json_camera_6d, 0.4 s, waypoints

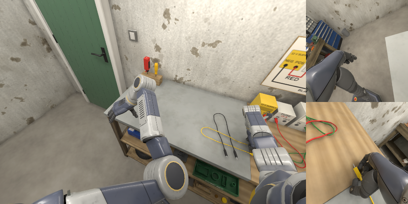R 580 264 703, 14 67 73, 21 70 -68, 16, tips 17 25 106, 17 69 108, 7 43 74, -10 41 66, -22 39 59. L -144 72 614, 1 69 72, 100 -3 2, 96, tips 15 12 123, 21 -106 124, 4 -106 125, -13 -107 122, -28 -104 102. Base. Camera 686, 0 -70 -72
{"right": {"position": [0.580, 0.264, 0.703], "rotation": [0.967, -0.253, 0.039, 0.211, 0.702, -0.680], "gripper": 0.016, "thumb": [0.017, 0.025, 0.106], "index": [0.017, 0.069, 0.108], "middle": [0.007, 0.043, 0.074], "ring": [-0.010, 0.041, 0.066], "little": [-0.022, 0.039, 0.059]}, "left": {"position": [-0.144, 0.072, 0.614], "rotation": [-0.034, -0.720, 0.693, 0.999, -0.029, 0.019], "gripper": 0.096, "thumb": [0.015, 0.012, 0.123], "index": [0.021, -0.106, 0.124], "middle": [0.004, -0.106, 0.125], "ring": [-0.013, -0.107, 0.122], "little": [-0.028, -0.104, 0.102]}, "base": [0.000, 0.000, 0.000]}

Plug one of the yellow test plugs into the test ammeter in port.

{"right": {"position": [0.580, 0.264, 0.704], "rotation": [0.967, -0.252, 0.040, 0.211, 0.702, -0.680], "gripper": 0.007, "thumb": [0.017, 0.030, 0.106], "index": [0.017, 0.060, 0.108], "middle": [0.007, 0.043, 0.074], "ring": [-0.010, 0.041, 0.066], "little": [-0.021, 0.039, 0.059]}, "left": {"position": [-0.144, 0.072, 0.614], "rotation": [-0.034, -0.720, 0.693, 0.999, -0.028, 0.020], "gripper": 0.096, "thumb": [0.015, 0.012, 0.123], "index": [0.021, -0.106, 0.124], "middle": [0.004, -0.106, 0.125], "ring": [-0.013, -0.107, 0.122], "little": [-0.028, -0.104, 0.102]}, "base": [0.000, 0.000, 0.000]}
